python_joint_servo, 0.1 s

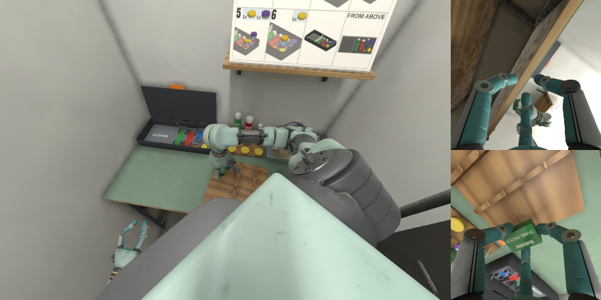R joints 30 51 -48 126 99 -129 40, 363 -280 896, 5 -7 -100, 45 89 -4, 43, tips 0 -32 146, 24 14 145, -26 15 146. L joints -1 19 -22 64 -48 55 -91, 439 111 777, 66 -75 0, 66 58 49, 33, tips 0 25 147, 21 -12 147, -22 -12 147. Torso joints 476. Base. Head -42 52. Camera 80 -51 1504, 46 -41 -79, -67 -74 0
right.servo_j([0.524, 0.883, -0.835, 2.196, 1.720, -2.251, 0.703])
right.gripper.move(0.043)
right.move_thumb(0.000, -0.032, 0.146)
right.move_index(0.024, 0.014, 0.145)
right.move_middle(-0.026, 0.015, 0.146)
left.servo_j([-0.009, 0.330, -0.388, 1.111, -0.838, 0.967, -1.587])
left.gripper.move(0.033)
left.move_thumb(0.000, 0.025, 0.147)
left.move_index(0.021, -0.012, 0.147)
left.move_middle(-0.022, -0.012, 0.147)
torso.move(0.476)
base.move(0.000, 0.000, 0.000)
head.move(-0.733, 0.908)

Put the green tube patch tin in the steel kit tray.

right.servo_j([0.532, 0.890, -0.837, 2.201, 1.733, -2.255, 0.709])
right.gripper.move(0.028)
right.move_thumb(0.000, -0.022, 0.143)
right.move_index(0.014, 0.009, 0.141)
right.move_middle(-0.014, 0.006, 0.141)
